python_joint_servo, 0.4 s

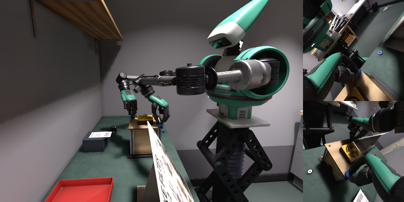R joints 79 26 -74 59 111 -91 -85, 522 -98 191, -1 -2 -100, -45 89 -1, 14, tips 9 30 125, 23 58 126, 6 61 127, -10 40 66, -21 39 60. L joints 88 16 -93 81 115 -111 -131, 376 36 187, -1 -1 -100, 94 -34 -1, 7, tips 15 -36 125, 24 -58 126, 6 -58 125, -10 -40 66, -21 -39 60. Torso joints 365. Base. Camera 473 798 450, -7 -98 -21, -100 7 0
right.servo_j([1.377, 0.458, -1.287, 1.031, 1.937, -1.587, -1.476])
right.gripper.move(0.014)
right.move_thumb(0.009, 0.030, 0.125)
right.move_index(0.023, 0.058, 0.126)
right.move_middle(0.006, 0.061, 0.127)
right.move_ring(-0.010, 0.040, 0.066)
right.move_little(-0.021, 0.039, 0.060)
left.servo_j([1.528, 0.274, -1.618, 1.406, 2.001, -1.940, -2.284])
left.gripper.move(0.007)
left.move_thumb(0.015, -0.036, 0.125)
left.move_index(0.024, -0.058, 0.126)
left.move_middle(0.006, -0.058, 0.125)
left.move_ring(-0.010, -0.040, 0.066)
left.move_little(-0.021, -0.039, 0.060)
torso.move(0.365)
base.move(0.000, 0.000, 0.000)

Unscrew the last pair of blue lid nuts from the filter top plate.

right.servo_j([1.361, 0.756, -1.360, 1.535, 1.701, -1.065, -0.534])
right.gripper.move(0.009)
right.move_thumb(0.014, 0.034, 0.124)
right.move_index(0.024, 0.058, 0.125)
right.move_middle(0.006, 0.059, 0.125)
right.move_little(-0.021, 0.039, 0.059)
left.servo_j([1.461, 0.512, -1.552, 1.539, 2.099, -1.564, -1.653])
left.gripper.move(0.008)
left.move_thumb(0.015, -0.035, 0.124)
left.move_middle(0.006, -0.059, 0.125)
left.move_little(-0.022, -0.039, 0.059)
